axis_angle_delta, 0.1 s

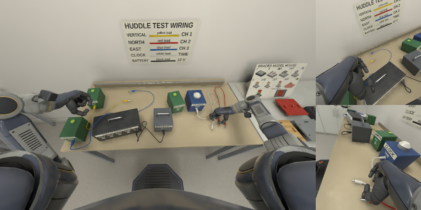R 428 -403 40, -33 18 -93, 49 87 0, 11, tips 18 28 106, 18 65 107, 6 43 74, -10 40 66, -21 39 60. L 373 297 308, 0 -35 -94, -100 0 0, 9, tips 18 -30 106, 18 -64 108, 6 -43 74, -10 -40 66, -22 -39 60. Base. Camera 106 -2 700, 58 -1 -81, -2 -100 0

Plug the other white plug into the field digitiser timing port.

right position: 0.0 0.1 0.0; gripper: 1.1; thumb: 0.0 0.0 0.0; index: -0.1 0.0 0.0; middle: 0.0 0.0 0.0; ring: 0.0 0.0 0.0; little: 0.0 0.0 0.0
left position: 0.0 0.0 0.0; rotation: -0.98 -0.19 -0.02 0.1; index: 0.0 0.0 0.0; middle: 0.0 0.0 0.0; ring: 0.0 0.0 0.0; little: 0.0 0.0 -0.1
base: 0.0 0.0 0.0
